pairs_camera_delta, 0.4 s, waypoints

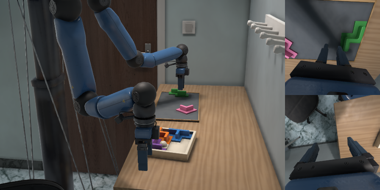R 10 209 1124, 2 95 31, 16 -31 94, 94. L 232 -47 2062, 2 95 30, 31 -29 91, 30. Base. Camera 682, -2 -95 -31

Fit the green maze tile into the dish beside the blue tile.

R: position x=+0 y=+0 z=+0 | L: position x=+16 y=-1 z=+55 rotation rx=+0.6 ry=-8.3 rz=-2.6 | base forward=+0 left=+0 turn_left=+0.0
